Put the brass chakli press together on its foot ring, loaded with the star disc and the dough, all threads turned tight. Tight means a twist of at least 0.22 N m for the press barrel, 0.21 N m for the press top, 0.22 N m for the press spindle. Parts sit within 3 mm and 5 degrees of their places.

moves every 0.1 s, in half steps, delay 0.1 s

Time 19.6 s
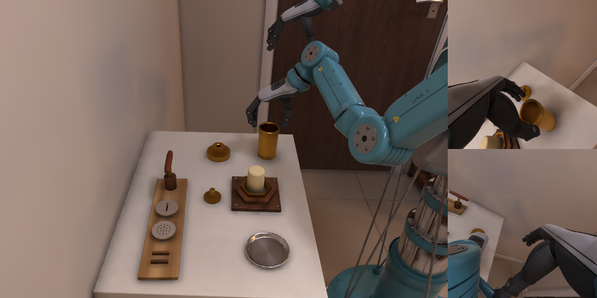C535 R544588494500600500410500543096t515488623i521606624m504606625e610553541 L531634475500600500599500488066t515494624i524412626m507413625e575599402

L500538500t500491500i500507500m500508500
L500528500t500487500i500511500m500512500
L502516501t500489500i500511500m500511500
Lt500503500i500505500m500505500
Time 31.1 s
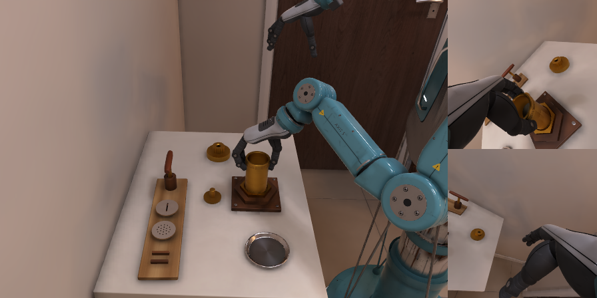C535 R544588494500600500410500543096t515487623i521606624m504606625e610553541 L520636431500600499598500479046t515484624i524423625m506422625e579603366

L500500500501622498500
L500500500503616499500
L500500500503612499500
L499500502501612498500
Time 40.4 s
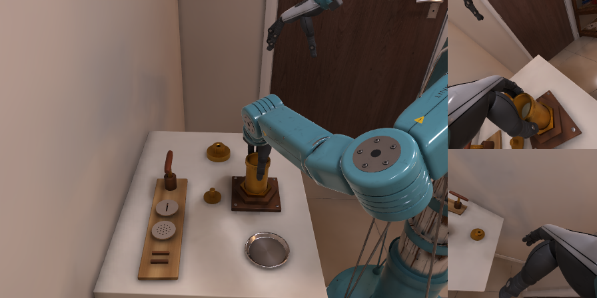C535 R544588494500600500410500543096t515487623i521606624m504606625e610553541 L520636431500600499517499402057t515489624i524417626m506417625e553575344

L500502500500386500500
L498500499499382502500
L497500501499378502500
L500500500499376502500
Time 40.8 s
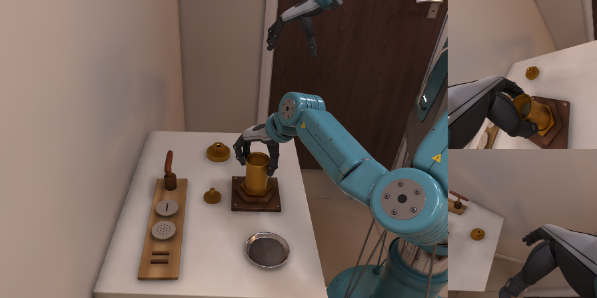C535 R544588494500600500410500543096t515487623i521606624m504606625e610553541 L520636431501600500582500443057t515489624i524417626m506417625e567592349

L502502501498376499500
L502500501498378499500
L503500503498378499500e507512630
L503500503498382499500i500502500m500502500
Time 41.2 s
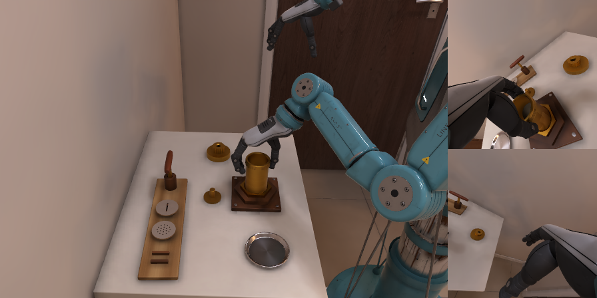C535 R544588494500600500410500543096t515487623i521606624m504606625e610553541 L519636431500600501596499527057t515490624i524417626m506417625e576603373

L502498505497404501500i500505500m500508500e513492617
L503498503496434498500m500505500e532494602
L503500503498466499500i500505500m500505500
L504500502498488499500i500505500m500500499
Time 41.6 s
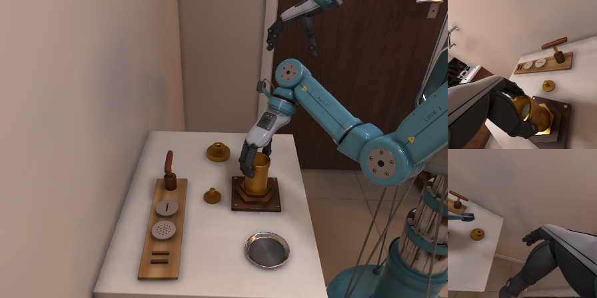C535 R544588494500600500410500543096t515487623i521606624m504606625e610553541 L519636431500600501557500582052t515489624i524421626m506422625e580603396

Lt500497500i500502500m500502500
Lt501489499i499504499m500506499
Lt501479497i499509498m500510498
L501500503t502474495i498513497m500513496
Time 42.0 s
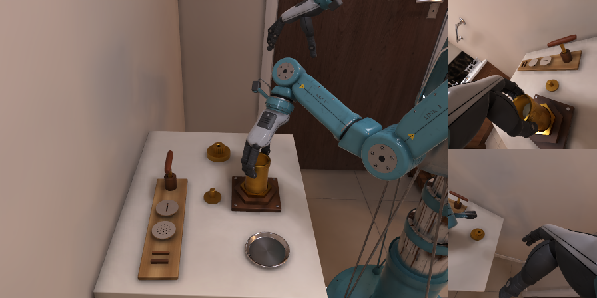C535 R544588494500600500410500543096t515487623i521606624m504606625e610553541 L519636431500600500553500585049t515487624i524423626m506423625e580602399

L501500503500504500500
L499500502500524500500t501474495i498515497m500516496
L500500500500552500500e494512439
L500500500501578498500
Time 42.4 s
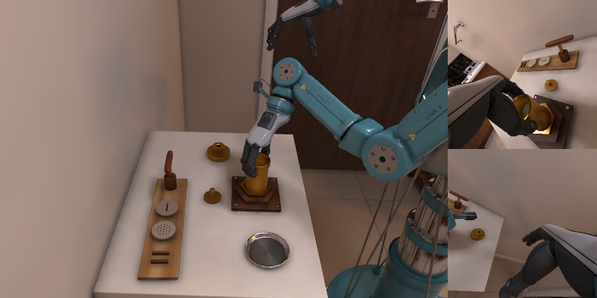C535 R544588494500600500410500543096t515487623i521606624m504606625e610553541 L520636431500600500558500582046t515485624i524424625m506423625e581603397

L500500500501596498500e494508394
L502500501501604498500
L502500501500606500500
L502500501502606501500
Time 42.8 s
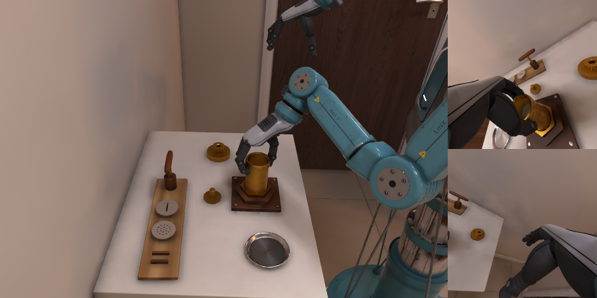C535 R544588494500600500410500543096t515487623i521606624m504606625e610553541 L519636431500600499595500531046t515485624i524424625m506424625e579604377

L500500500503606499500
L500500500501604498500
L501500498501604498500
L501500498501604498500
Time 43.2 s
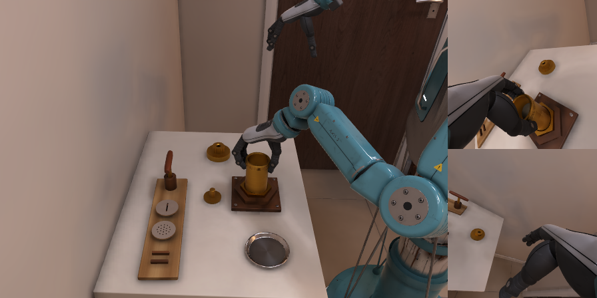C535 R544588494500600500410500543096t515487623i521606624m504606625e610553541 L520636431500600499590500457046t515485624i524424625m506424625e573598355

L501500498501604498500
L501500498501604498500
L499500497501606498500
L497500497499606497500e448472533
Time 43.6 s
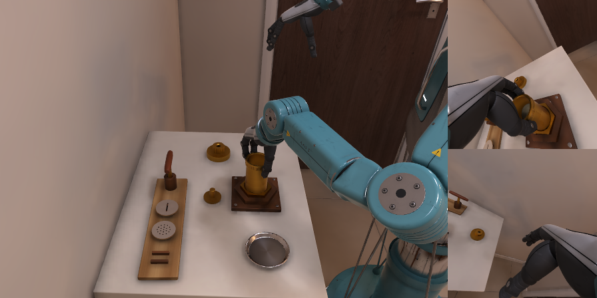C535 R544588494500600500410500543096t515487623i521606624m504606625e610553541 L520637431499600500536500407046t515485624i524424625m506424625e561585345

L496500498499604497500
L498500499500606500500
L498500499500606500500
L498500499498606499500
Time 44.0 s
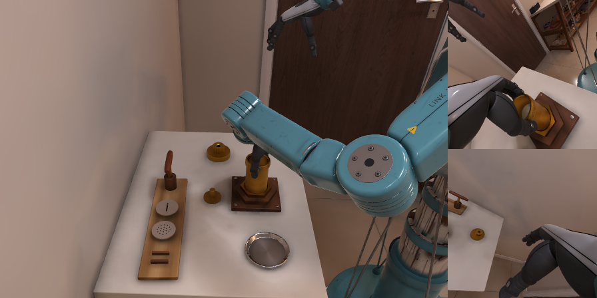C535 R544588494500600500410500543096t515487623i521606624m504606625e610554541 L520637431500600500463500407046t515485624i524424625m506424625e551580354

L498500499498606499500
L497500501498608499500e463464608
L497500501497606501500
L497500501497592501500
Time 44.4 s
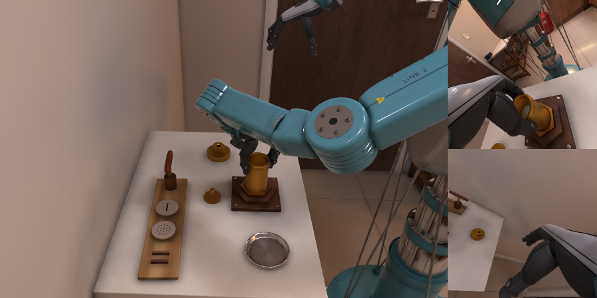C535 R544588494500600500410500543096t515487623i521606624m504606625e609553541 L520637431500600501409501459046t516486624i524424625m506424625e543575374

L497500501497576501500
L497500501497558501500
L496500500499544502500
L496498500499538502500t496473495
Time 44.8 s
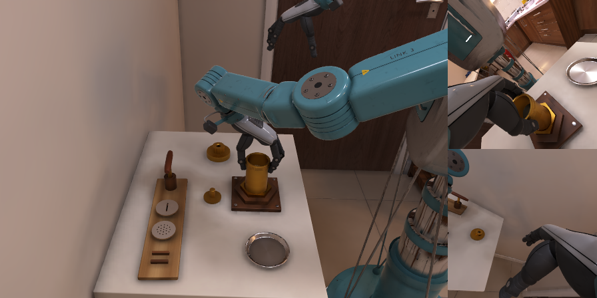C535 R544588494500600500410500543096t515487623i521606624m504606625e610553541 L520637431501600501401500513046t519486624i524424625m506424625e541571389

L496500498497536501500
L496500500497528501500t494474494
L496500500499518502500
L500500500500494500500
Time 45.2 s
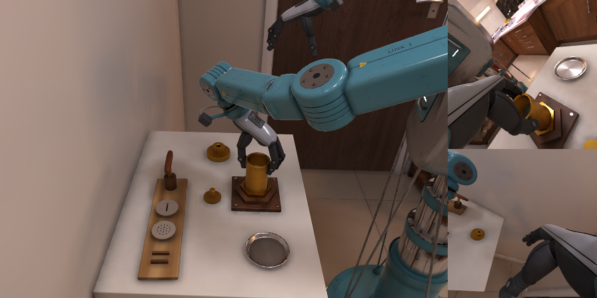C535 R544588494500600500410500543096t515487623i521606624m504606625e610553541 L520637431501600500406501535046t520485624i523424625m506424625e541570393

Lt492474494i500515497
hold
hold
hold
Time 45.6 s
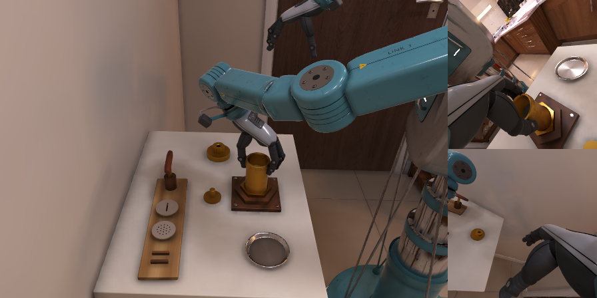C535 R544588494500600500410500543096t515487623i521606624m504606625e610553541 L520637431501600501405501532046t517486624i524424625m506424625e541570392

L499500502500500500500t496484498i499508499m500509498
L499500502500496500500t499497500i500501500m500502500
L500500500500494500500t500501500i500499500m500499500
L500500500500494500500t500501500i500499500m500499500
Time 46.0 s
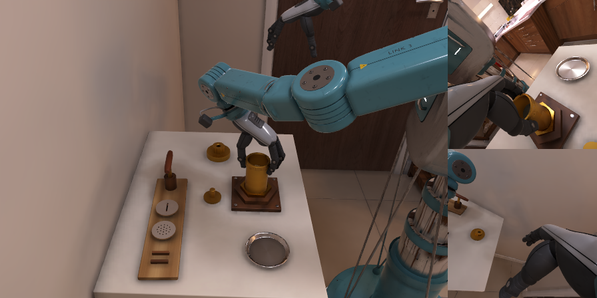C535 R544588494500600500410500543096t515487623i521606624m504606625e610553541 L520637431501600501405501530048t517487625i525423625m506423626e541570392

L500502500500494500500t500502500i500498500m500498500
L500498500500492500500t500502500i500498500m500498500
L500486500500482500500t499507500i499492500m500491500
L500470500500468500500t499505500
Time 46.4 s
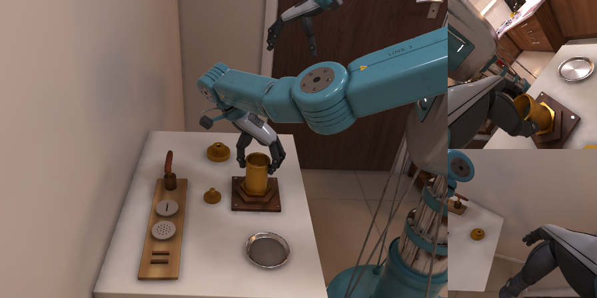C535 R544588494500600500410500543096t515487623i521606624m504606625e610553541 L520636431501600501403501524053t517489625i525421625m506421626e541571391

L498450499500450500500t499503500
L490436498500436500500t499496500i500504500m500505500
L465438495500430500500t499490500i500511500m500512500
L441452491500430500500t499488500i500512500m500512500
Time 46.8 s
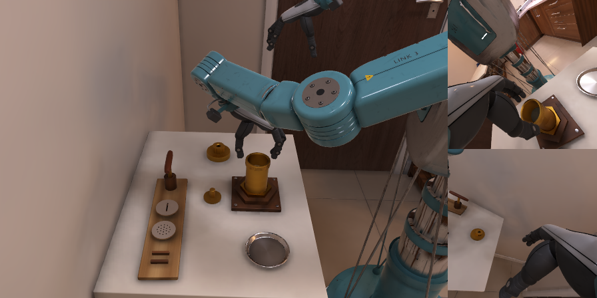C535 R544588494500600500410500543096t515487623i521606624m504606625e610553541 L518625431500600501401500486059t516491625i524417625m506416626e540570381

L422480490501428498500t499489500i500512500m500513499
L418510490501428498500t500490500i500505500m500506500
L424540491500428500500t500491500i500505500m500506500
L434560493499430502500t500499499m500502499
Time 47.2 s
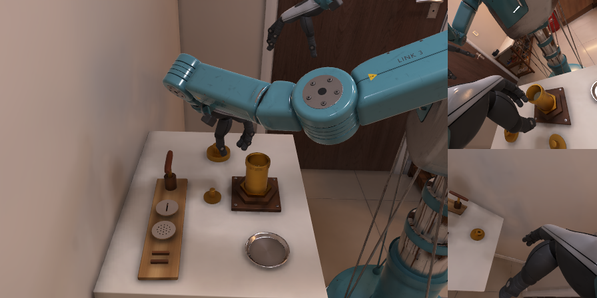C535 R544588494500600500410500543096t515487623i521606624m504606625e610553541 L503623429501600501421501439033t515478625i524429625m506430626e538567378

L450576495499430502500t501491498i499508499m500507498
L467580497499430502500t500499500i500501500m500501500e518532477
L480576496499436502500t501489498i500504499m500504499
L490564498499448502500t499502501i501499501m500498501
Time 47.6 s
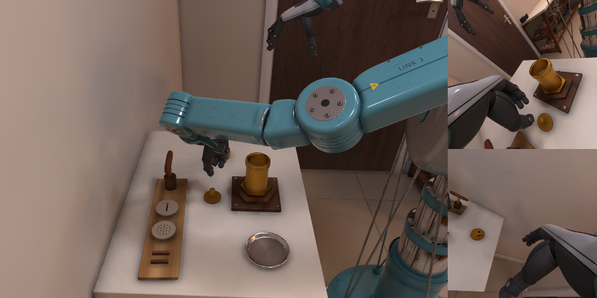C535 R544588494500600500410500543096t515487623i521606624m504606625e610553541 L493638428500600501460501408023t516472624i523434625m506434625e540571377

L496548498501464503500t499502501
L500532500501478503500i500498500m500498501
L500516500500488500500
L500506500500496500500
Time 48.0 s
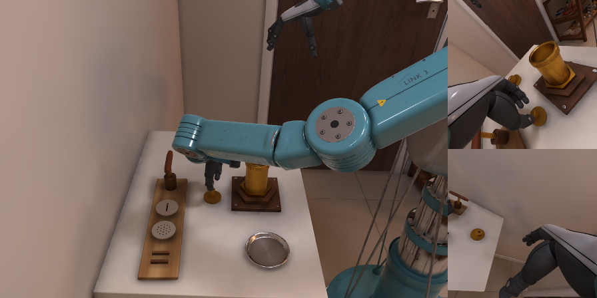C535 R544588494500600500410500543096t515487623i521606624m504606625e610553541 L493647428499600501483501401024t515473625i524434625m506433625e544577372

hold
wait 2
L502508501
L502514501
L501520503
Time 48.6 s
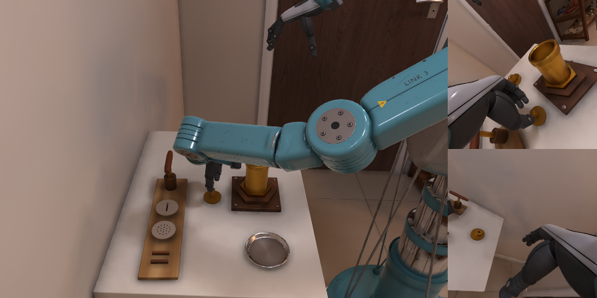C535 R544588494500600500410500543096t515487623i521606624m504606625e610553541 L493647428499600501484501401025t515473625i524433625m506433625e545577372

L499522502t500495500i500501501m500503500
L500522500t500493500i500504501m500505500
L500516500m500505500
L500508500t500494500i500507500m500505500
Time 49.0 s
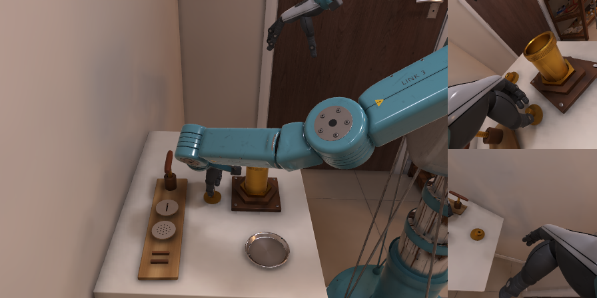C535 R544588494500600500410500543096t515487623i521606624m504606625e610553541 L493652428499600501484501401020t515470625i524434626m506436625e545578376

L500504500t500494500i500507500m500505500
Lt500494500i500507500m500505500
Lt500494499i500507499m500505499
Lt500496498i500504498m500501499
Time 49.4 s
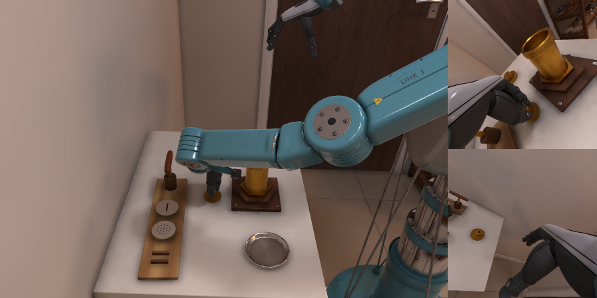C535 R544588494500600500410500543096t515487623i521606624m504606625e610553541 L493653428499600501484501401008t515464625i524441626m506441626e545578377

Lt501492497i499504498m500502498
Lt501488496i498505498m500504498
L500486500500506500500t502488496m500505498
L502460501500516500500
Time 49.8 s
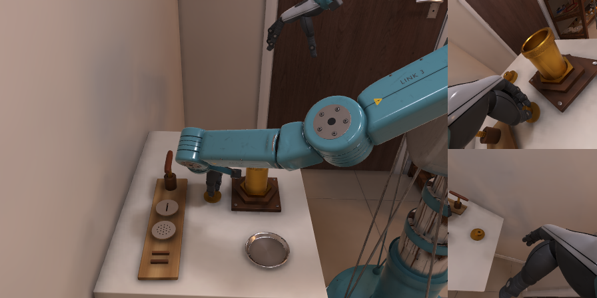C535 R544588494500600500410500543096t515487623i521606624m504606625e610553541 L493653428499600501484501401006t515463624i524443626m506442625e545578377

L506428502500524500500i499506498
L517402500500526500500i499507498
L531390504500526500500e489474442
L543390505500526500500
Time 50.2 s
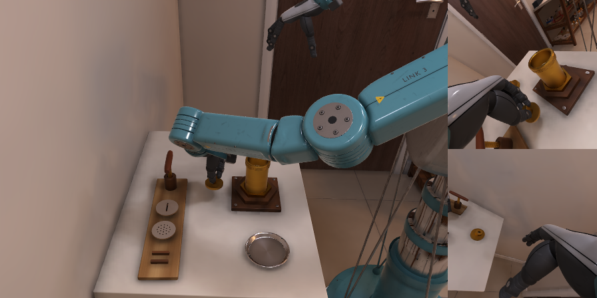C535 R544588494500600500410500543096t515487623i521606624m504606625e610553541 L494640428499600501470501405005t515462624i524442626m507441625e543575372

L558398506501526498500
L572408508501526498500
L582438510499526497500
L586484511499528497500
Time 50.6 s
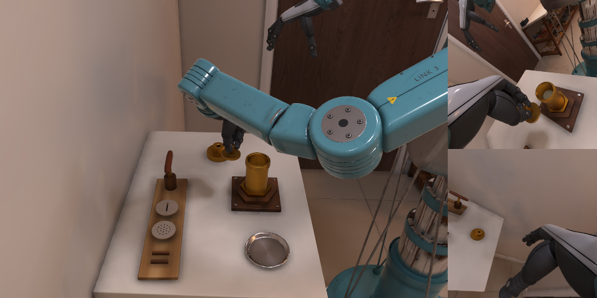C535 R544588494500600500410500543096t515487623i521606624m504606625e610554541 L506619429499600501453500412005t515462624i525443626m507441625e542570361

L570522509501524498500
L537540504501518498500
L513536501501512498500
L504520502
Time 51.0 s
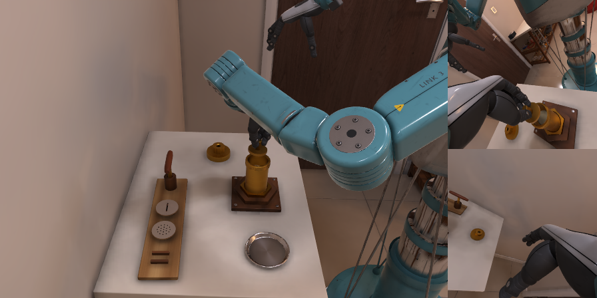C535 R544588494500600500410500543096t515487623i521606624m504606625e610554541 L519620431499600501439500421005t515462624i525443626m507441625e545573358

hold
hold
hold
L498502499
L498506499
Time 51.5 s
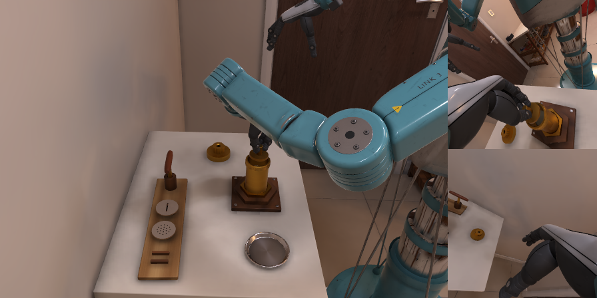C535 R544588494500600500410500543096t515487623i521606624m504606625e610554541 L520623431500600501437501423005t515462624i525443626m507441625e545574359

L498510499
L498510499
L500510500
L500512500
